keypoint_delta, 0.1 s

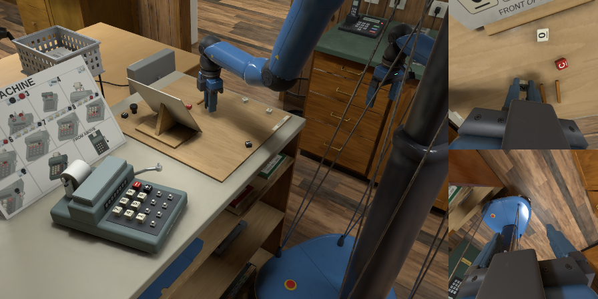R 551 691 1171, 0 100 0, 88 0 47, 94. L -30 755 1204, 0 100 0, -48 0 88, 18. Base. Camera 1636, 2 62 79, 100 -3 0

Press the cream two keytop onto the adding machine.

R500500500 L504478472509500485488500515 B500500500
